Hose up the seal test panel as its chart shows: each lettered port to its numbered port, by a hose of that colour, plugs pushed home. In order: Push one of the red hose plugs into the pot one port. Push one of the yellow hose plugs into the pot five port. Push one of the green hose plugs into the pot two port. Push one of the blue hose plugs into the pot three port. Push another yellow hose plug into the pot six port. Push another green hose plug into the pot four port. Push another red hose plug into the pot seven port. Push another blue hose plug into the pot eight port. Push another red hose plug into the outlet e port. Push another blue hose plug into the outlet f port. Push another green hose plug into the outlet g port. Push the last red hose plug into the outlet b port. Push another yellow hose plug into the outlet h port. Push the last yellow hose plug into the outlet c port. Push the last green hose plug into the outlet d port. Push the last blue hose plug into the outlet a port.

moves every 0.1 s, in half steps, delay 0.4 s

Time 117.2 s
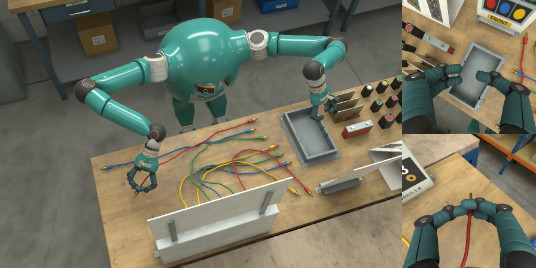C560 R447848386472567431406494533000t500489630i512495628m488514632e400797464 L627828456540588476428515432022t500520630i512481631m488481631e642808525

R539502476498462490500
R536506481498462490500
R535508483498464490500e493504506
R536510487498464490500e497502503
R536512489498462490500e498504500
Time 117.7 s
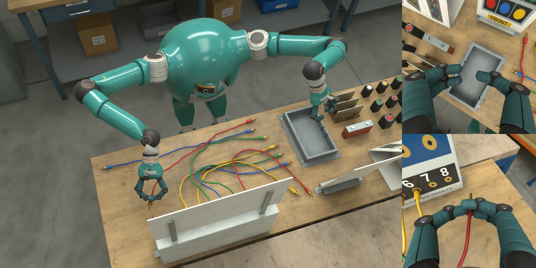C560 R459846376502567425400503500000t500489630i512495628m488514632e400799464 L627828456540588476428515432022t500520630i512481631m488481631e642808525

R531514490498464490500
R528514489498468490500
R533518483497478495500
R540526480
R542530477
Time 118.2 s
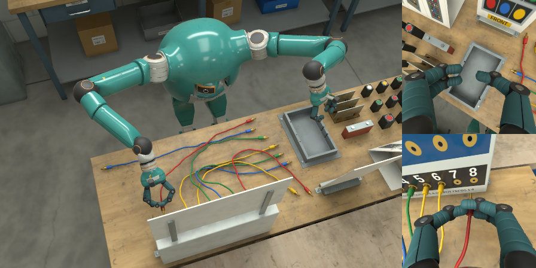C560 R470849372532564430406511467000t500489630i512495628m488514632e398800465 L627828456540588476428515432022t500520630i512481631m488481631e642808525

R536530479
R521520486
hold
R500500500500500498500
R498500500
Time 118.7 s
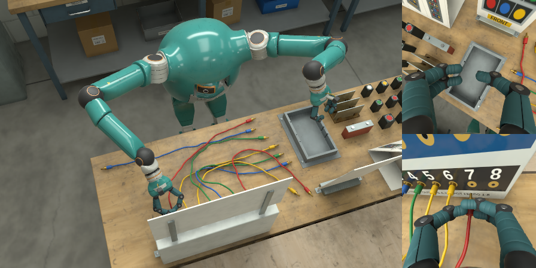C560 R479855367543561433412513455000t500489630i512495628m488514632e403801459 L627828456540588476428515432022t500520630i512481631m488481631e642808525

hold
hold
R501500489498508500500
R503498479496514499500
R506500476496514499500
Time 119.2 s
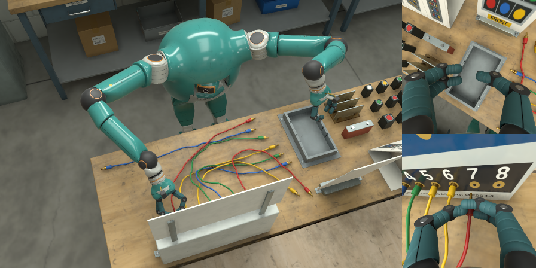C560 R481856366543561433412513455000t500489630i512495628m488514632e406801457 L627828456540588476428515432022t500520630i512481631m488481631e642808525

R505500480498510499500
R504498484
R504500484
hold
hold
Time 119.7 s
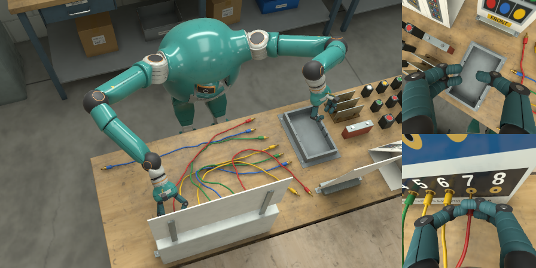C560 R482856362538559429408513462000t500489630i512495628m488514632e408801455 L627828456540588476428515432022t500520630i512481631m488481631e642808525

hold
hold
R502500491e508492498
R503500489
R503498487
R504502491
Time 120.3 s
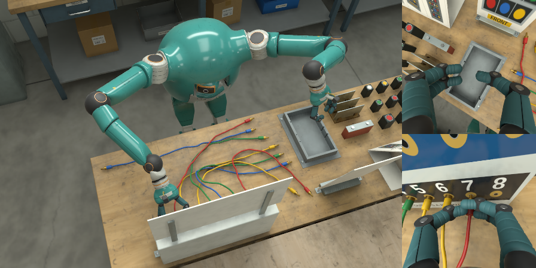C560 R482856360537559428408513463000t500489629i512495628m488514632e410802453 L627827456540588476428515432022t500520630i512481631m488481631e642808525

R504500491
hold
hold
hold
hold
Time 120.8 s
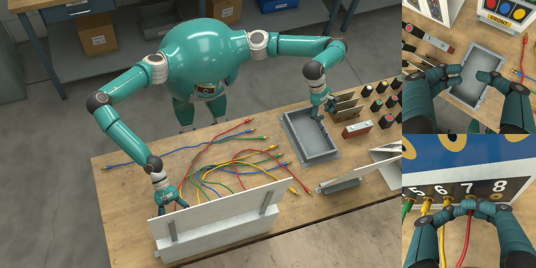C560 R483856359537559428408513463000t500489629i512495628m488514632e412801452 L627827457540588476428515432022t500520630i512481631m488481631e642808525

R501498496t500509494i500495496m500489495
R502498500t500500499i500499500m500499500
R502498501t500498500i500502500m500501500
R501498504498498500500t500497500i500503500m500503500
R500500510495492505500t500496500i500504500m500505500
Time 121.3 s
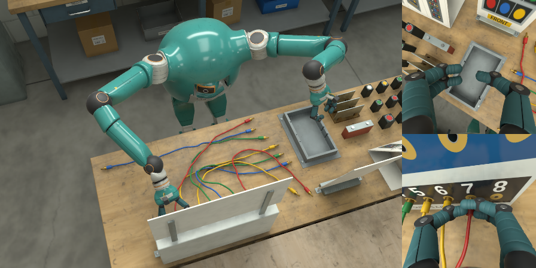C560 R483856359537559428408513463000t500489629i512495628m488514632e412801452 L627827457540588476428514432022t500520630i512481631m488481631e642808525

R498504515494486508500t500493500i500513501m500508499
R494506516492482508500t500496500i500517502m500506499
R493506514491484506500i500515502m500501499
R498504509495490503500i500510501m500496499
hold
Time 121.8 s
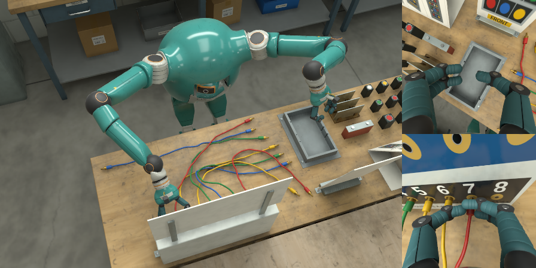C560 R483856360538558428409511461004t500486629i512497628m488517632e411801453 L627828456540588476428515432022t500520630i512481631m488481631e642808525

hold
R500500500
Rt500505500i500496500m500496500
R498502500t500506500m500495500
Ri500495500m500495500
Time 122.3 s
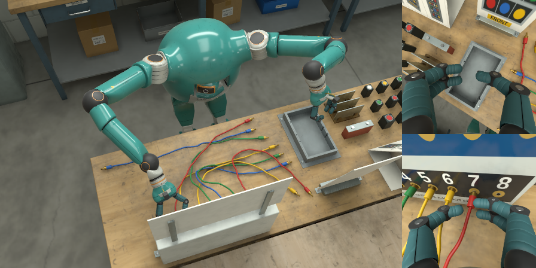C560 R482857363543556429413505451018t500482629i512516630m488519631e408801455 L627828456540588476428515432022t500520630i512481631m488481631e642808525

R500504498t500503500i500496500m500495500
Rt500502498i500497499m500497499
Rt500501500i500499500m500498500
R500500498t500504497i500496498m500496498
R502500493t500500501i500500501m500499500
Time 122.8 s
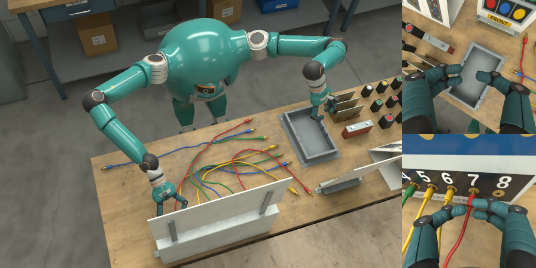C560 R482857363543556429413505451008t500487629i512512630m488513631e408802455 L627828456540588476428515432022t500520630i512481631m488481631e642808525

R503500489t500503499i500497499m500497499
R504498484t500498502i500501501m500501501
R503498481i500501501
R505498478t500498503m500502502
R505500478
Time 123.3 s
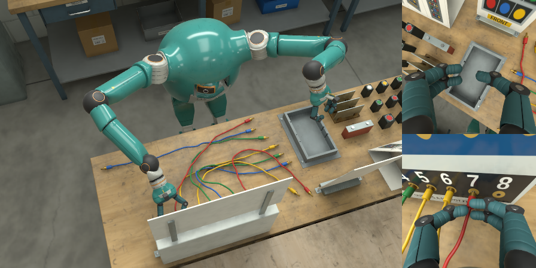C560 R483857362543556429413505451002t500490628i512509630m488509630e408802455 L627828456540588476428515432022t500520630i512481631m488481631e642808525

R507500478m500505505
R509498477m500506506
Rt500502501m500506507
R508498483m500507508
Rt500502500m500508508
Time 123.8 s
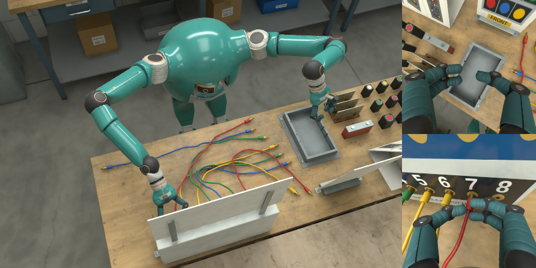C560 R482857360543556429413505451004t500487630i512509631m488507627e410801453 L627827457540588476428514432022t500520630i512481631m488481631e642808525

Rt500502500m500508509
R508498483t500498500i500505500m500514509
R506498490t500494500i500507500m500519509
R503496497t500493500m500521509
R501496498i500504500m500522509
R500498498t500499499m500520508
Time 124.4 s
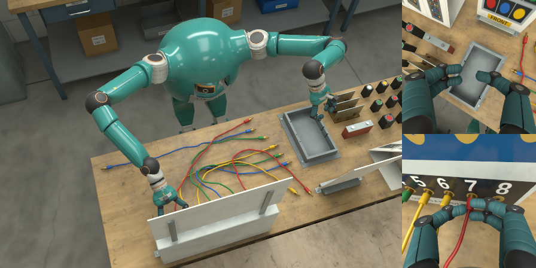C560 R483857359543557430413505451004t500488630i512510631m488507627e411801453 L627827457540588476428514432022t500520630i512481631m488481631e642808525

Rm500511504
R499500504m500494497
R493492520m500488495
R486484534500502502500e475494523
R477474539500510502500e472492528
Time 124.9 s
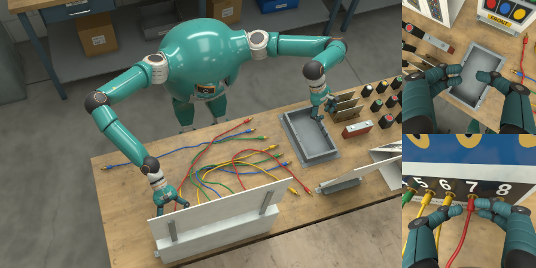C560 R483856359543556429413505451023t500481630i512517631m488527635e410802453 L627828456540588476428515432022t500520630i512481631m488481631e643808525

R470468538501520504500e472490530
R460466539503530505500m500499499
R454470538504534507500
R452484537504534507500
R453496536502536508500
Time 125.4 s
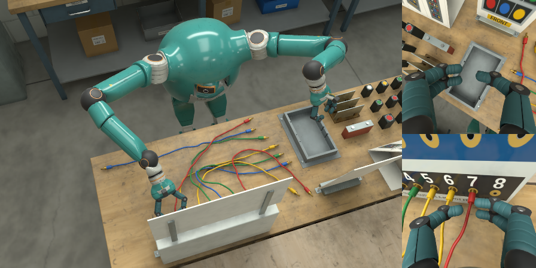C560 R480853365540557428412504454019t500482629i512517631m488518631e405801458 L627827456540588476428514432022t500520630i512481631m488481631e642808525

R453506535502536508500
R451508535502536508500
R451508535504536507500
R452510537504536507500
R453510535502536508500
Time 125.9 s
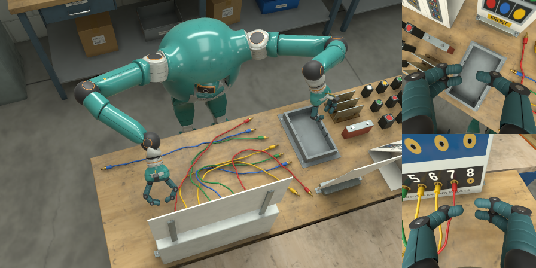C560 R468848376514560421402500482018t500482629i512517631m488517630e399800464 L627828456540588476428515432022t500520630i512481631m488481631e642808525

R453510535502534508500
R453510535504534507500e506492499
R451510535504536507500
R453510535502536508500
R451512535502536508500
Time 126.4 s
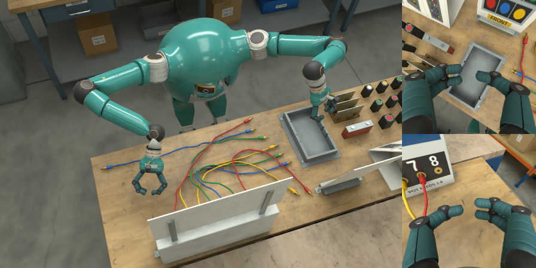C560 R453850385484562423401493515018t500482629i512517631m488517630e398800465 L627828456540588476428515432022t500520630i512481631m488481631e642808525

R449516535504536507500
R448518538503536505500
R443520545504536507500
R438524551504536507500
R437526551502536508500
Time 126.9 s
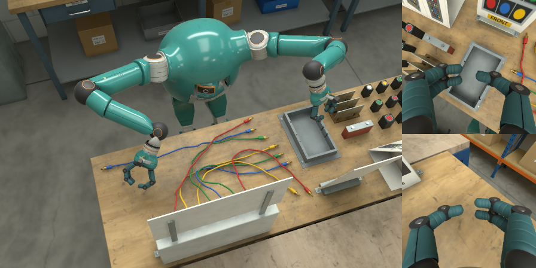C560 R440853395457562434412487545018t500482629i512517631m488517630e400799464 L627828456540588476428515432022t500520630i512481631m488481631e642808525

R435528552502536508500e488508509
R437528551504534507500e488506511
R440526550503534505500
R454522540501526506500
R468516527501518504500
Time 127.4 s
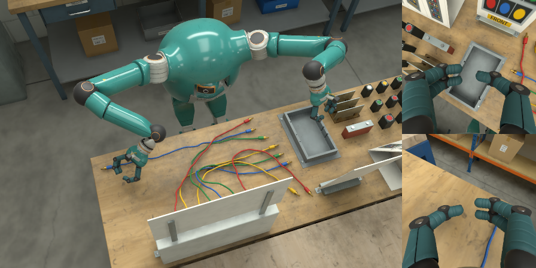C560 R424859408435560454432480571018t500482629i512517631m488517630e398802465 L627828456540588476428514432022t500520630i512481631m488481631e642808525

R483508513502510501500
hold
hold
hold
R500514508500502500500t500498500i500502500m500502500
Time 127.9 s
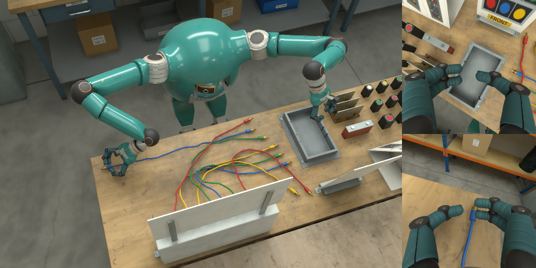C560 R410865420422557473453476585018t500482629i512517631m488517630e394804468 L627828456540588476428515432022t500520630i512481631m488481631e642808525

R500526515500504500500
R499528513
R500526506500502500500
R499524504
R500520502
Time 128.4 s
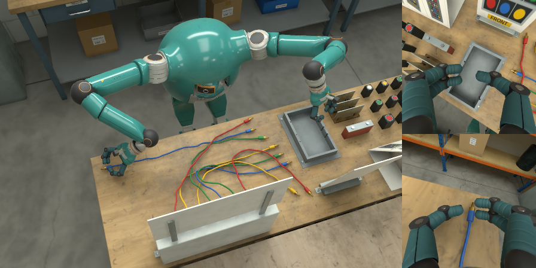C560 R409867421422557476456475586019t500482629i512517631m488517630e394805468 L627828456540588476428515432022t500520630i512481631m488481631e642808525

R500512500
R500506500
hold
hold
R500502500t500505501i500495500m500495500
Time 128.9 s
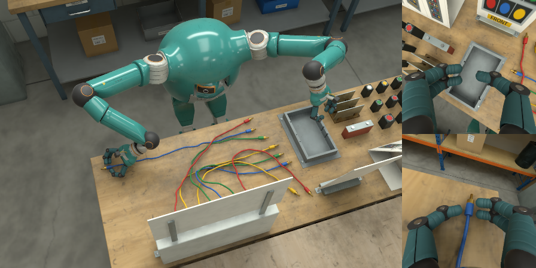C560 R409873423421557477457476587022t500480629i512519631m488519631e396805466 L627828456540588476428515432022t500520630i512481631m488481631e642808525

hold
R498500500i500495500m500495500
Rt500503500i500495500m500495500
Rt500503500i500495500m500495500
Rt500503500i500495500m500495500
Rt500498500i500495500m500501500
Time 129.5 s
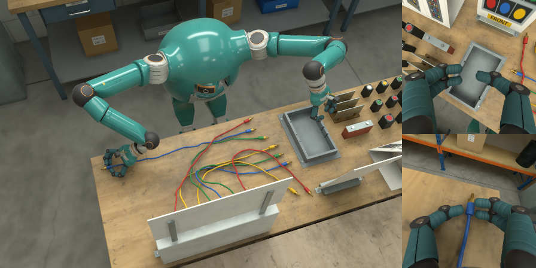C560 R409873422421557477457476587015t500484629i512516631m488516631e396806466 L627828456540588476428515432022t500520630i512481631m488481631e642808525

Ri500495499
Rt500503498i500498499m500496498
Rt500511493i500494495m500490495
Rt500517489i500490492m500485492
Rt500514491i500492495m500486493
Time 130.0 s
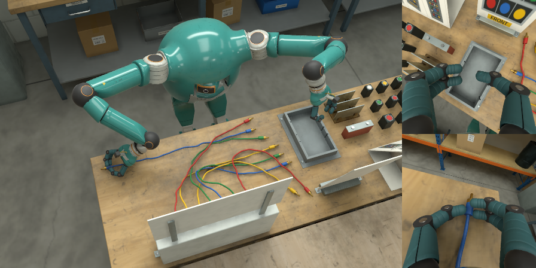C560 R409873423421557477457475587007t500486630i512509631m488513631e396806466 L627828456540588476428514432022t500520630i512481631m488481631e642808525

R500498500t500510494i500498500m500488494
R500496500t500507496i500503503m500488494
R500490500
R501470498i500502501
R502452491500498500500t500508495i500499500m500487494
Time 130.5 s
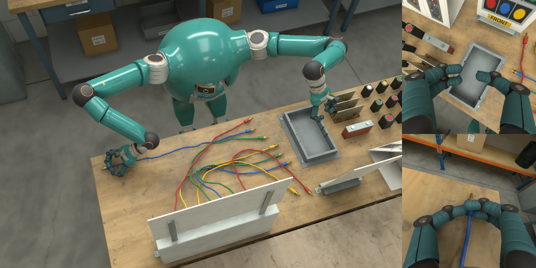C560 R409873423421557477457475587001t500488629i512499625m488514632e396806466 L627828456540588476428515432022t500520630i512481631m488481631e642808525

R510452475499488496500
R516460459499476494500
R523466443496468493500
R527468434498466490500
R528468431498464490500
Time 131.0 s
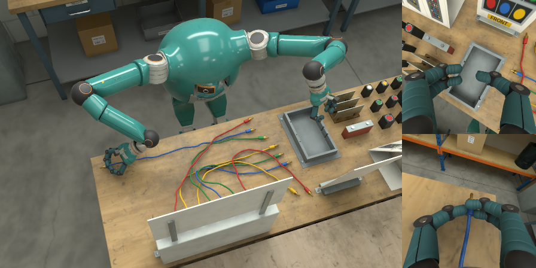C560 R409867422421557477457475587002t500488629i512502627m488514632e394805468 L627828456540588476428515432022t500520630i512481631m488481631e642808525

R529466433498464490500
R533470434498464490500t500510494i500499499m500486492
R536472437498464490500
R540476445496464491500t500509495i500499500
R543478448496464491500t500511493i500498499m500485491
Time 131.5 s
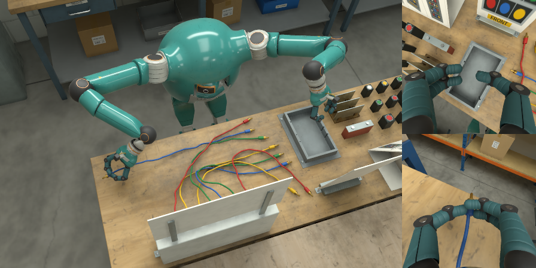C560 R415858406435562456433481572002t500488630i512500627m488514632e392804471 L627828456540588476428515432022t500520630i512481631m488481631e642808525

R546482451498464490500t500513491i500497498m500484490
R547484451498464490500t500514490i500496497m500482489e502490501
R548484453498462490500t500516489i500495497m500481488
R548484455498462490500t500517487i500494496m500479487
R547490459498464490500
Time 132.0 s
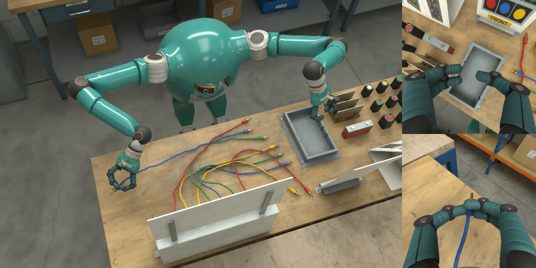C560 R426850390458565437412489546001t500488630i512500627m488514632e392804472 L627828456540588476428515432022t500520630i512481631m488481631e642808525

R547492464497464488500t500518487i500494496m500478486
R546496468499464488500
R543500473500464490500
R542504479498464490500
R541508483498464490500
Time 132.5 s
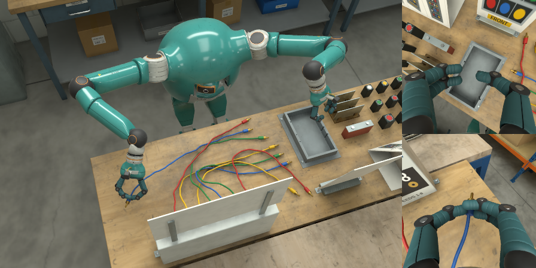C560 R439847377487566426401497515000t500489630i512498626m488514632e393802471 L627828456540588476428515432022t500520630i512481631m488481631e642808525

R540510486498464490500
R540512488498464490500t500517488m500478486
R536514489498466490500t500514491i500497499m500480489
R532516488498468490500t500511493i500499500m500483490
R535522483499480494500t500509495i500501501m500484492
